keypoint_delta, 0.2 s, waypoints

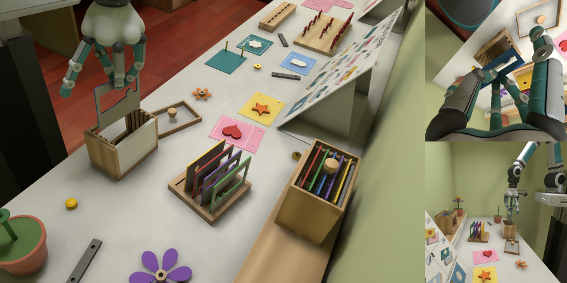R -146 378 530, -3 100 -6, 82 -1 -57, 2, tips 0 -8 146, 89 -29 145, 6 7 147, -6 7 147, -94 -30 143. Camera 593, 7 70 71, 99 -10 0

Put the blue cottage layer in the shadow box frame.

R500505501504500495497500500t500504498i500500500m493492494r507493494l500500500
